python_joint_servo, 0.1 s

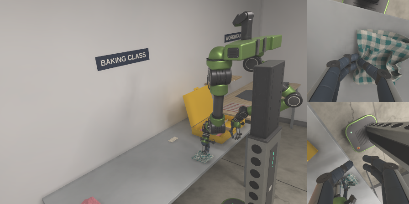R joints -20 -52 126 -15 -44 -129, 171 -172 139, -9 25 -96, -94 30 17, 22, tips 0 -20 145, 12 20 146, -12 19 147. L joints -46 5 66 -22 -104 -34, 335 12 20, 0 0 -100, -15 99 0, 0, tips 0 7 146, 12 -6 148, -12 -6 147. Torso joints 817. Base. Camera -563 1288 1040, 72 -61 -32, -67 -74 -10
right.servo_j([-0.342, -0.904, 2.193, -0.268, -0.773, -2.251])
right.gripper.move(0.022)
right.move_thumb(0.000, -0.020, 0.145)
right.move_index(0.012, 0.020, 0.146)
right.move_middle(-0.012, 0.019, 0.147)
left.servo_j([-0.810, 0.092, 1.150, -0.392, -1.821, -0.599])
left.gripper.move(0.000)
left.move_thumb(0.000, 0.007, 0.146)
left.move_index(0.012, -0.006, 0.148)
left.move_middle(-0.012, -0.006, 0.147)
torso.move(0.817)
base.move(0.000, 0.000, 0.000)

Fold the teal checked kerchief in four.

right.move_index(0.012, 0.020, 0.147)
left.servo_j([-0.805, 0.078, 1.181, -0.394, -1.827, -0.607])
left.move_thumb(0.000, -0.018, 0.131)
left.move_index(0.012, 0.015, 0.136)
left.move_middle(-0.012, 0.013, 0.137)
